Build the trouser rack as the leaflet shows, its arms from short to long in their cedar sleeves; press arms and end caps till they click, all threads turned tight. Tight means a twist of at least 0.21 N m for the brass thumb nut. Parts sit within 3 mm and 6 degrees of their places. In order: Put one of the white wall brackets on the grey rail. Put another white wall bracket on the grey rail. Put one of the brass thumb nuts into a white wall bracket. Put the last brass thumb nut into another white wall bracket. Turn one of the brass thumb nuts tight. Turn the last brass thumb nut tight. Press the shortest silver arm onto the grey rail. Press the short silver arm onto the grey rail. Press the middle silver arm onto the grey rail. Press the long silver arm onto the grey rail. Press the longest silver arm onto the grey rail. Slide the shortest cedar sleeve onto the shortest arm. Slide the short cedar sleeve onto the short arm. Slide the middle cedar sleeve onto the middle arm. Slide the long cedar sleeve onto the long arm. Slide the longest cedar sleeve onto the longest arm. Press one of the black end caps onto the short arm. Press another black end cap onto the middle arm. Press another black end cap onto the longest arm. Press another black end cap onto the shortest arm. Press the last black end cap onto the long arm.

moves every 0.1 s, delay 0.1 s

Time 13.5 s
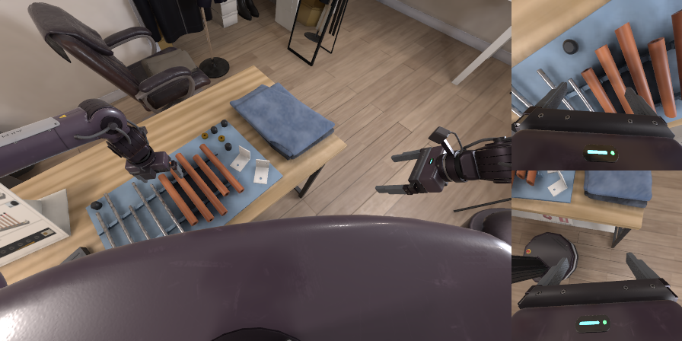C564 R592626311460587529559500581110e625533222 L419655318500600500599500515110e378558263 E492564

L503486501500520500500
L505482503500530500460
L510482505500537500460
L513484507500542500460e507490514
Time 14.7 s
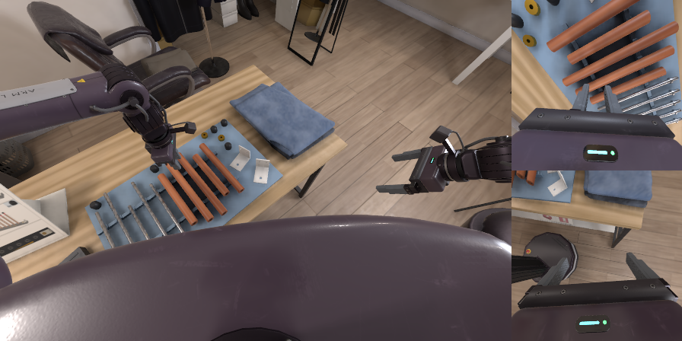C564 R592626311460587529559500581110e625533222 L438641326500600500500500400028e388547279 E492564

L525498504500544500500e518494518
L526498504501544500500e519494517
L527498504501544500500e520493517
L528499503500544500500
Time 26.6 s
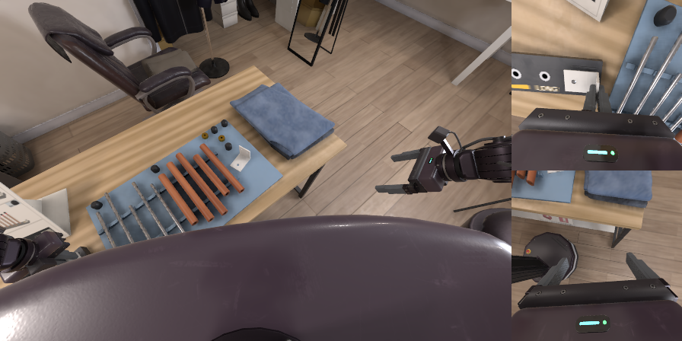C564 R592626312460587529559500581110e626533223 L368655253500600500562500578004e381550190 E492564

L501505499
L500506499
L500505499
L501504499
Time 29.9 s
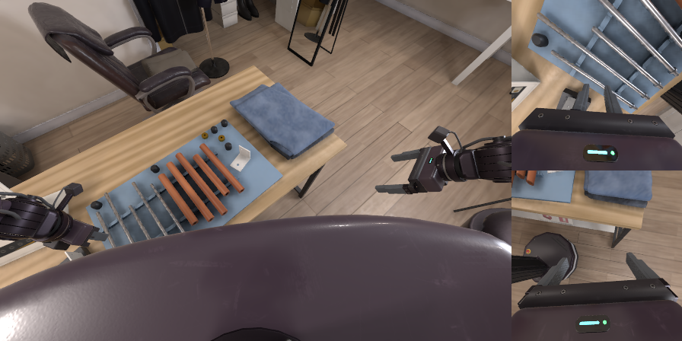C564 R592626312460587529559500581110e626533223 L389648270500600500593500463028e375549202 E492564

L536497525500544500500
L537497526500543500500
L538497526500543500500
L537497526500543499500
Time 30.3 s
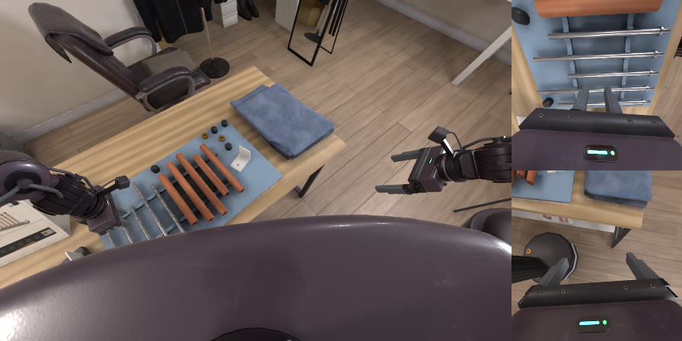C564 R592626312460587529559500581110e626533223 L407647283500600500542500409028e370549227 E492564

L537497526500543499500e504500553
L537497527501543500500e509497555
L537496527501543500500e512498552
L537496526500544500500e516498551
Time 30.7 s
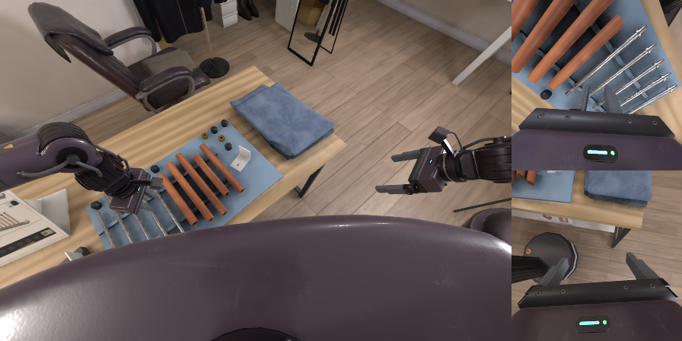C564 R592626312460587529559500581110e626533223 L424645296500600500476500403028e372549250 E492564

L537496526500544500500
L536495527500543500500
L536495526500543499500
L536495526501544499500
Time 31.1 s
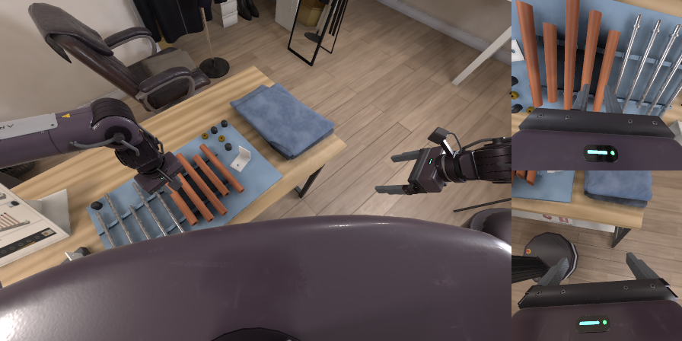C564 R592627311460587529559500581110e625533223 L440644308500600499421500439028e382548271 E492564

L535496526501544500500e530493537
L534495526500543500500e533491535
L533495525500543500500e532491530
L533496525501544499500
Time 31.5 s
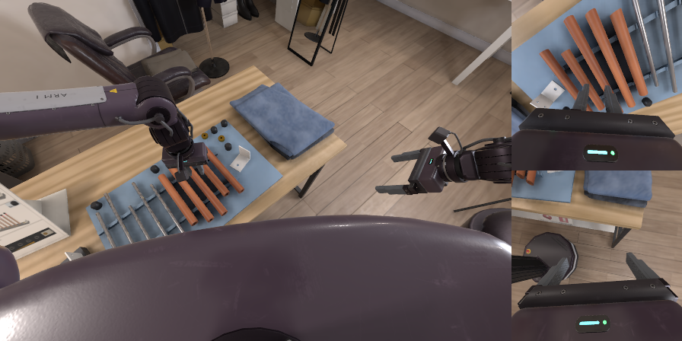C564 R592626311460587529559500581110e625533222 L453642318500600499400499493028e392546283 E492564

L532496525501544499500
L531496524500543500500
L530497524500544500500
L529498524500544500500
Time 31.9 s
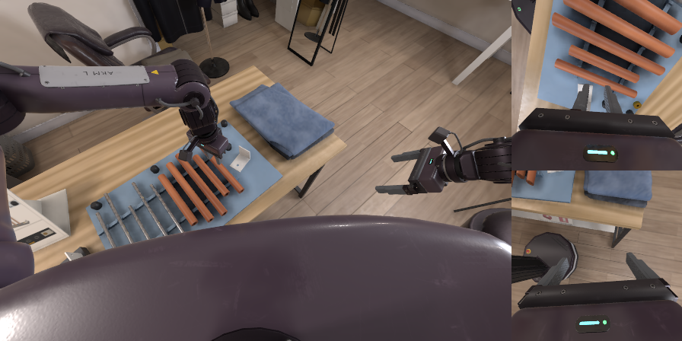C564 R592626311460587529559500581110e625533222 L469641331500600499423500564028e411542296 E492564

L527499523501544499500e536489513
L526500522501544499500e538490511
L524502521500544500500
L521505519500543500500
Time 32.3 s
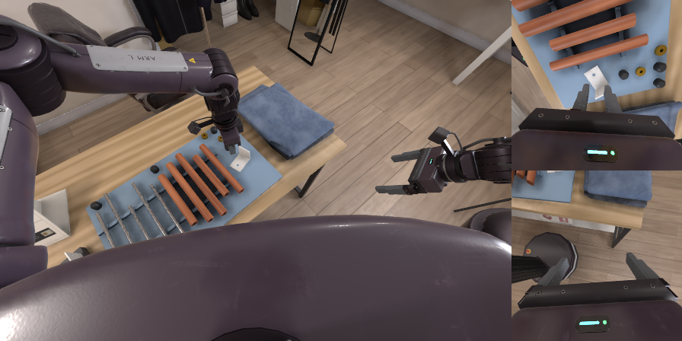C564 R592626311460587529559500581110e625533222 L479641341500600500471500596028e423539301 E492564

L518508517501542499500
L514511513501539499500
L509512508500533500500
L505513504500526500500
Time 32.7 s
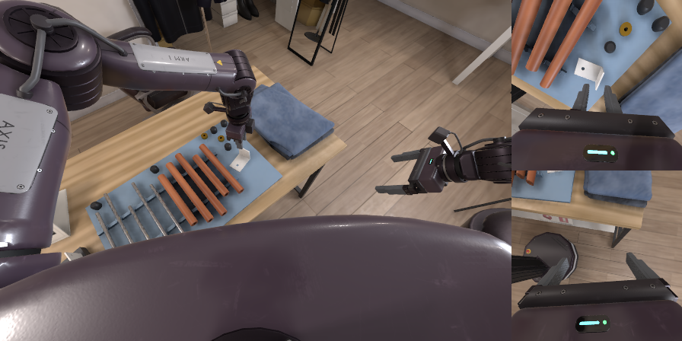C564 R592626311460587529559500581110e625533222 L487645348500600500532500595028e437538303 E492564

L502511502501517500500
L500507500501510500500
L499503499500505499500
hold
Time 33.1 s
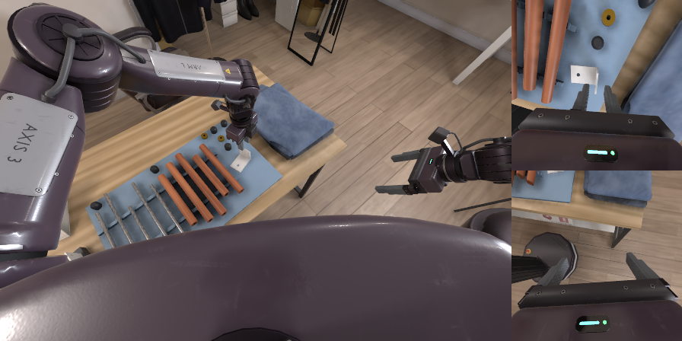C564 R592626311460587529559500581110e625533222 L488650349500600500553500584028e442539304 E492564

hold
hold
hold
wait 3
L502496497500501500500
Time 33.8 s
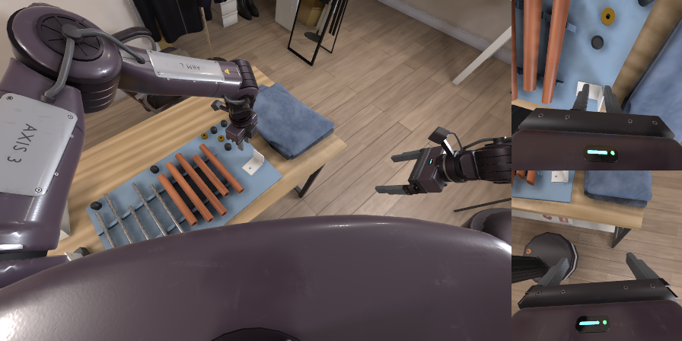C564 R592626311460587529559500581110e625533222 L488650349500600500554500584028e442540304 E492564

L507493496500503500500
L517493493501507500500
L524494491501509500500
L524498490500507500500
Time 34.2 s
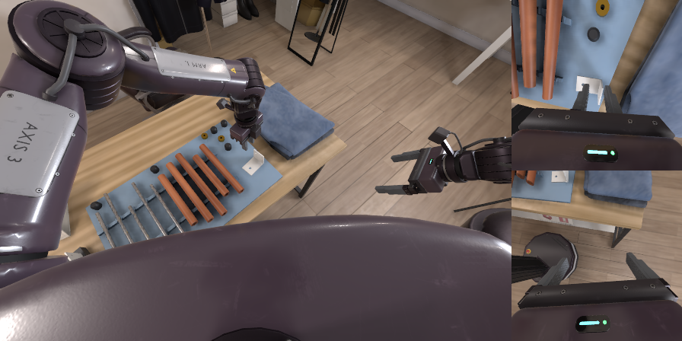C564 R592626311460587529559500581110e625533222 L493647347500600500560499580028e444538304 E492564

L520503492500505500500
L512506494
L505506497500501500500
hold
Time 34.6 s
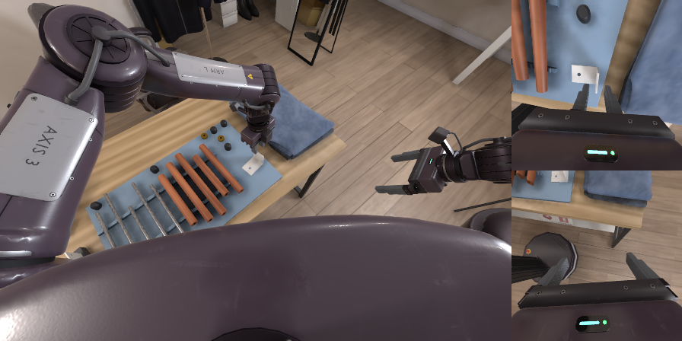C564 R592626311460587529559500581110e624533222 L501649345500600500565500576028e450539303 E492564

hold
L499499499
hold
L499500499
L499506499
L500513499500501500500
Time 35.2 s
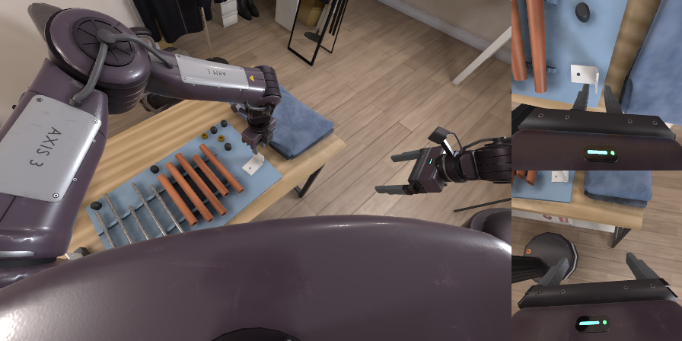C564 R592626311460587529559500581110e625533222 L501650345500600500565500576028e451540303 E492564

L500521499e506521501
L500525498e505527501
L499521498
L499513499
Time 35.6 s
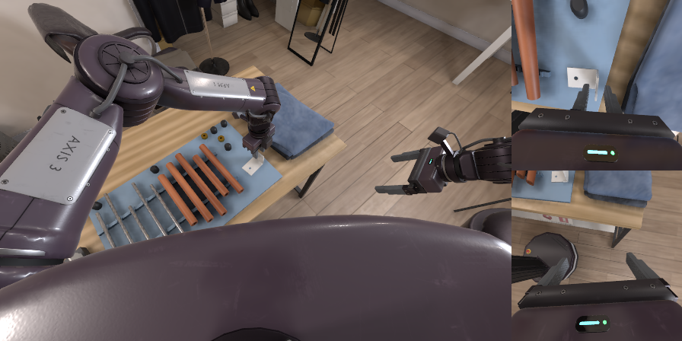C564 R592626311460587529559500581110e625533222 L501660345500600500566500575028e453550303 E492564

L499505499
hold
hold
L499499499500500500472
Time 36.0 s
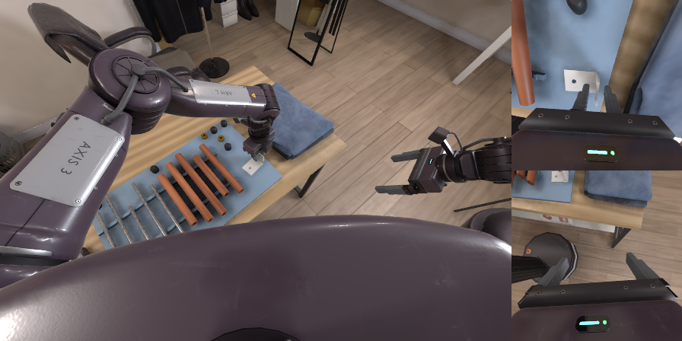C564 R592626311460587529559500581110e625533222 L501662345500600500566500575028e454551303 E492564

hold
hold
hold
hold
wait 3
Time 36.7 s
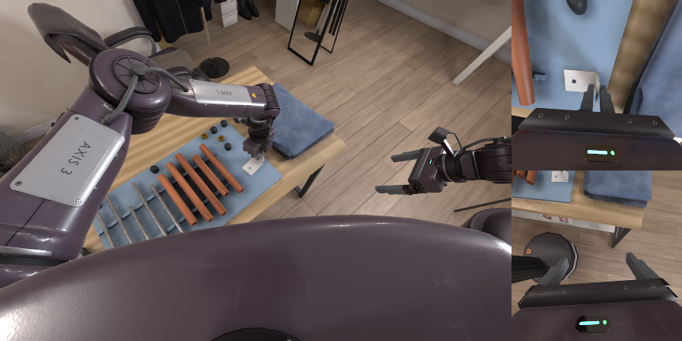C564 R592626311460587529559500581110e625533222 L501662345500600500566500575004e454551303 E492564

hold
hold
L499493499
L499485499
L499474499
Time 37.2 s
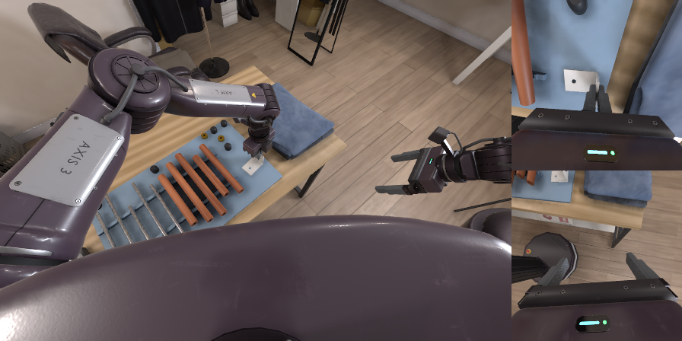C564 R592626311460587529559500581110e625533222 L501660345500600500566500575004e453548303 E492564

L499465499
L499463499
L499466498
L500476498
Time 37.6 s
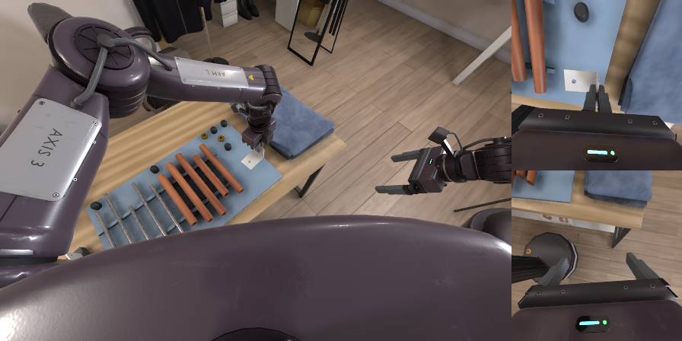C564 R592626311460587529559500581110e625533222 L501648345500600500566500575004e450541304 E492564

L499485499
L499493499
hold
hold
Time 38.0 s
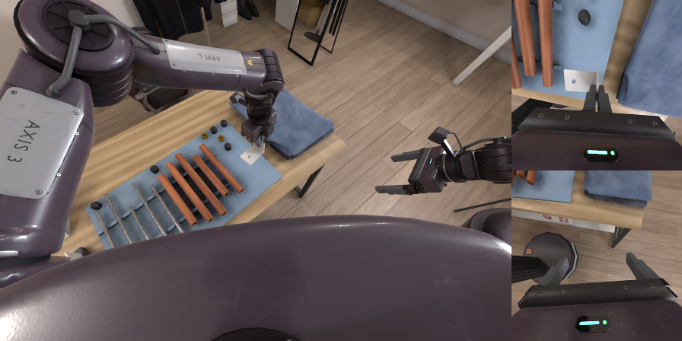C564 R592626311460587529559500581110e625533222 L501641345500600500566500575004e449536303 E492564

B501501503
B503504513
B506509528
L497499500 B510514542
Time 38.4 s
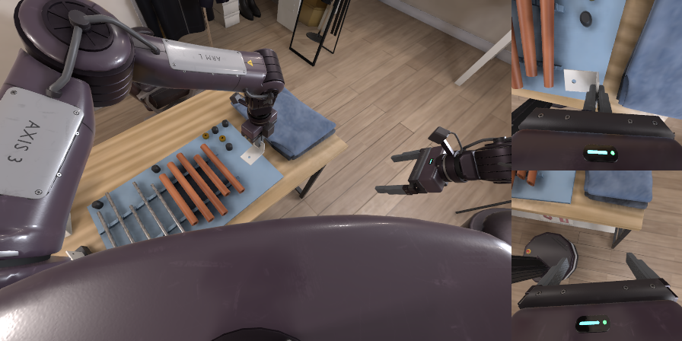C564 R592626311460587530559500581110e624533222 L501641345500600500566500575004e448536304 E492564

B513518553
B515521562
B516523568
B516524571
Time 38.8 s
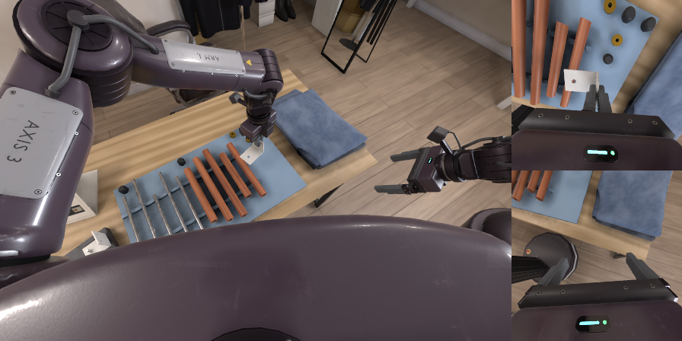C564 R591626311460587529559500581110e623533226 L501641345500600500566500575004e444536302 E492564

B515524571
B515523568
B514521562
B512518553
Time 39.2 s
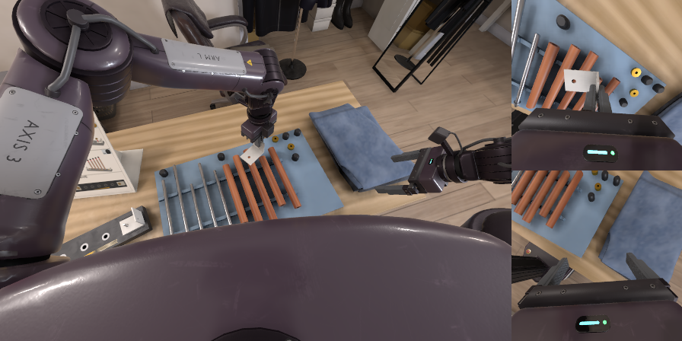C564 R592626311460587529559500581110e625533221 L501641344500600500566500575004e449536303 E492564

B509514541
B507509527
B503504513
hold
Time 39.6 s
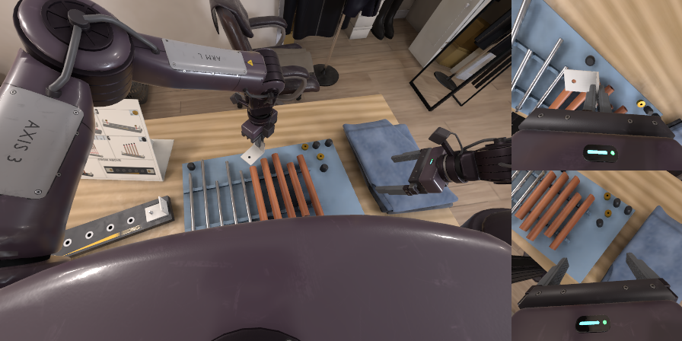C564 R593626311460587529559500581110e626533221 L502641344500600500566500575004e450536303 E492564

hold
hold
hold
hold
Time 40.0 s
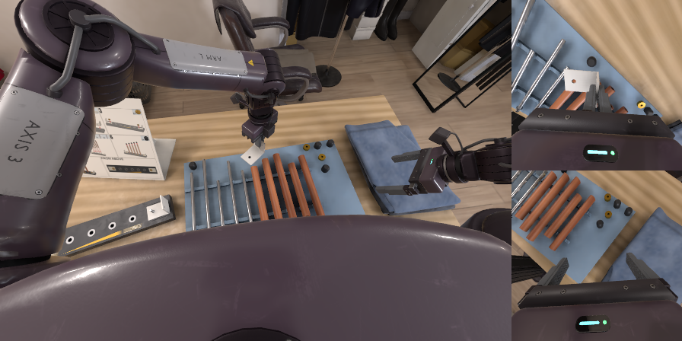C564 R592626311460587529559500581110e624533222 L501641345500600500566500575004e448536303 E492564

hold
hold
hold
E504500
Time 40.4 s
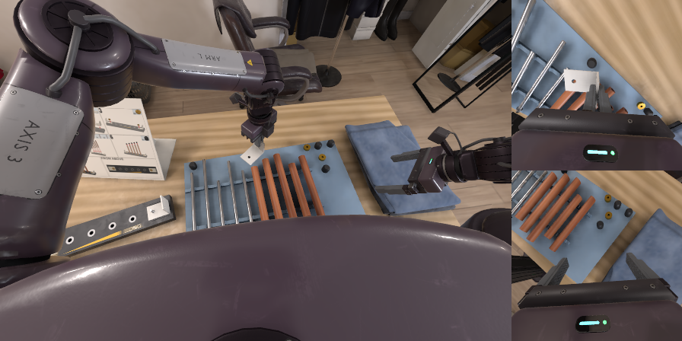C564 R592626311460587529559500581110e625533222 L501641345500600500566500575004e449536303 E492564

E524498
E555495
E587492
E608490
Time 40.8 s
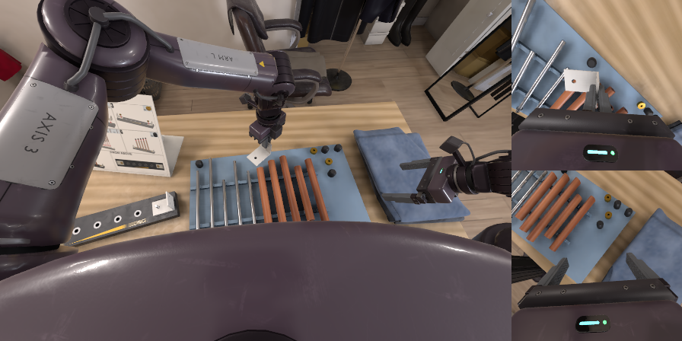C563 R598626302463587533566500575110e623533211 L511641344500600500572500569004e455536307 E497563

E613490
E598491
E566494
hold
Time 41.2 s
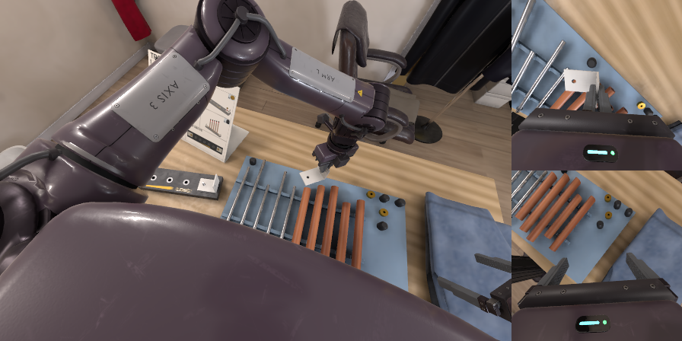C561 R619627251481587546593500538110e600534158 L560642327500600500596500529004e493537319 E524561

hold
hold
hold
hold
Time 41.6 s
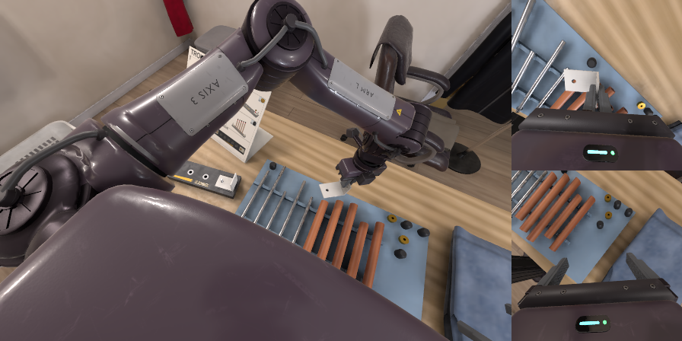C560 R620627236487587548597500526110e590534146 L571642319500600500598500518004e504537319 E531560

hold
L495494501
L490489503500499500500
L478486508500496500500
L464487513500493500500
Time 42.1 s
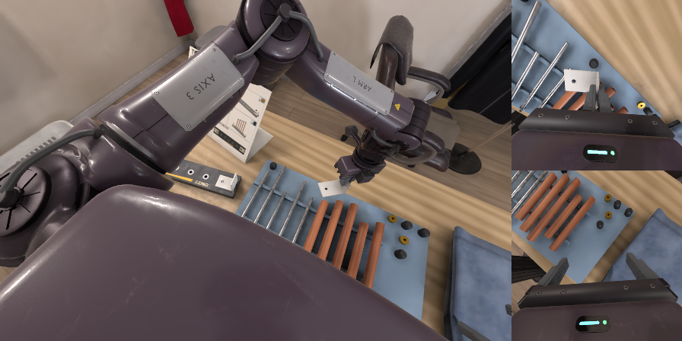C560 R620627236487587548597500526110e590534146 L568639320500600500598500519004e501535321 E531560

L452490517500485500500
L445493520500478500500
L442495521499472500500
L442497520499469501500
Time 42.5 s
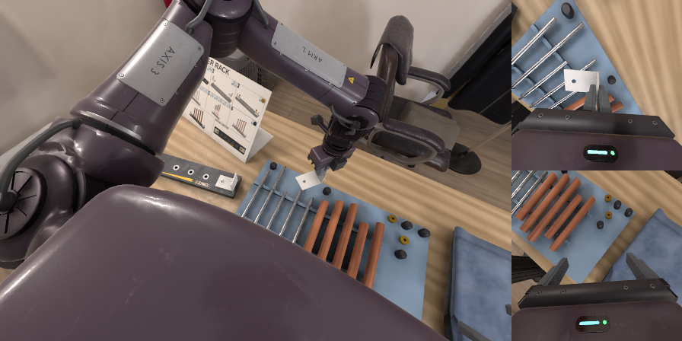C560 R620627236487587548597500526110e590534146 L544635329501600500587500550004e477531334 E531560

L442498520500468501500
L442498520500468500500
L441498520500469500500
L441499520500469501500
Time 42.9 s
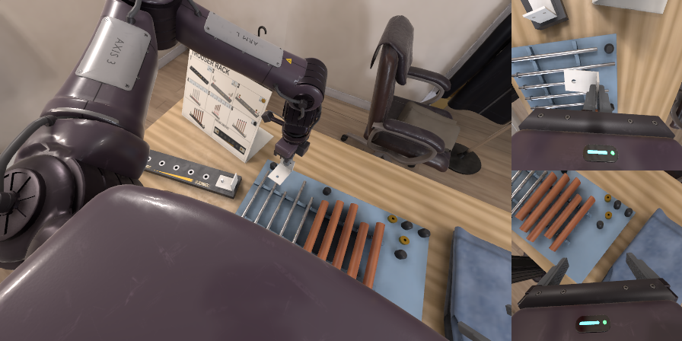C560 R620627236487587548597500526110e590534146 L518635337501600500553500585004e451532338 E531560

L441500519500469501500e447503495
R499499500 L442500519500469500500e446503490
L442499518500470500500
L441500517500470501500
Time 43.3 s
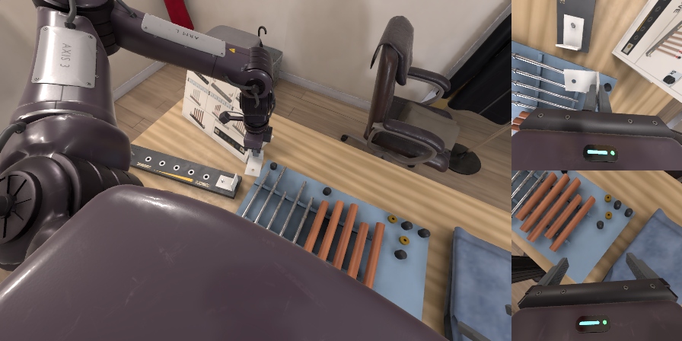C560 R621627236487587548597500526110e591534146 L496635345501600500514500599004e432534335 E531560

L441500518500471501500
L441500517500472500500
L441500516500473500500
L441501516500474501500
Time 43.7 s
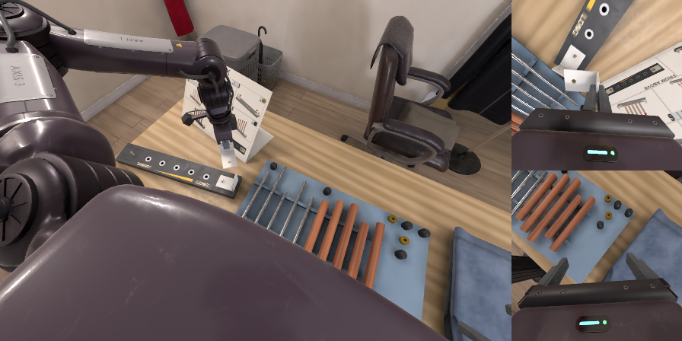C560 R621627236487587548597500526110e591534146 L470635352501600500470500595004e410539324 E531560

L441501515500475501500
L441501514500476500500
L441501513500477500500
L441502512500478501500
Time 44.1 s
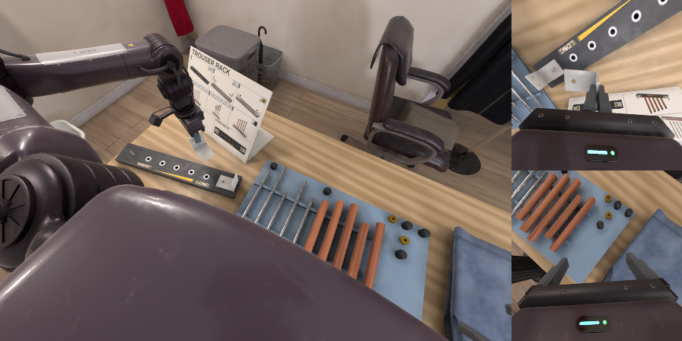C560 R621627236487587548597500526110e591534146 L441637359501600500433501574004e392549307 E531560

L440502512500479501500
L440502511500480500500
L440503510501481500500
L440504508501483501500e493500489
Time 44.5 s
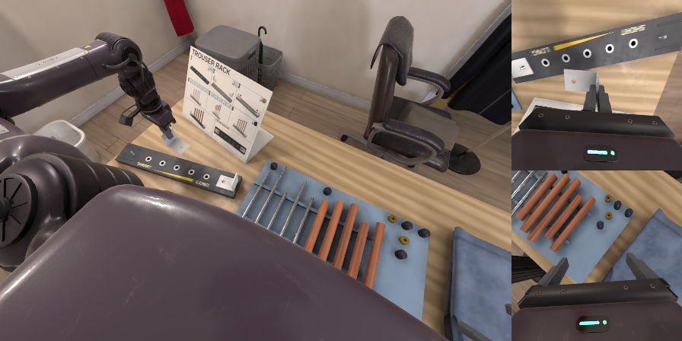C560 R621627236487587548597500526110e592534146 L414638363501600500413501549004e387553298 E531560

L441505507500484501500e496496493
L441505507500485500500
L441506506501486500500
L442508504501488501500
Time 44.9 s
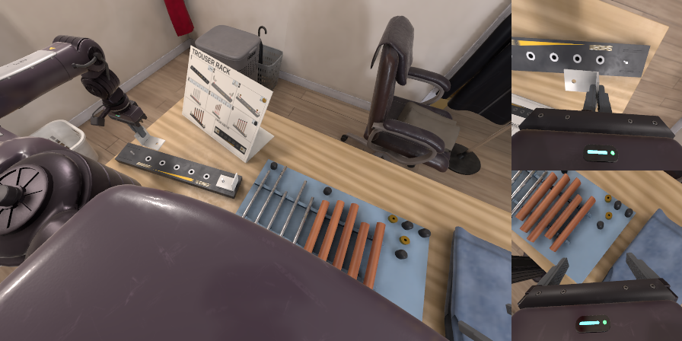C560 R621627236487587548597500526110e592534146 L391640366501600500405501530004e386551296 E531560

L445510502500495501500
L451511501500502501500
L461512499500505501500
L471512499501505500500
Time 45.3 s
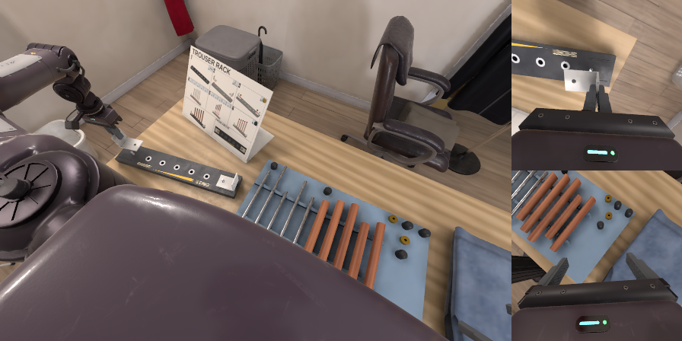C560 R621627236487587548597500526110e592534146 L367646366500600499403500525004e389550300 E531560

L482510499501504500500
L491507498
hold
L499499498
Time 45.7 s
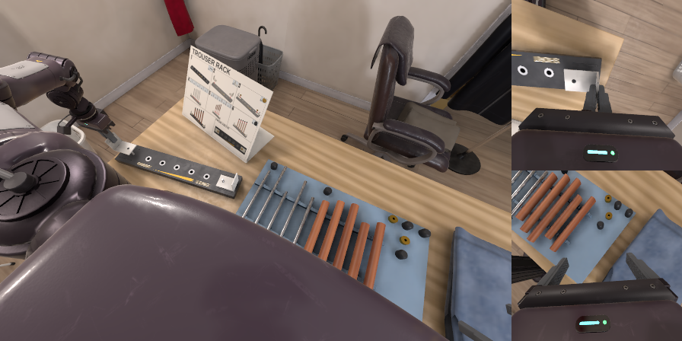C560 R621627236487587548597500526110e592534146 L360650366500600500404500530004e391551305 E531560

hold
hold
L501499499
hold
L501500499
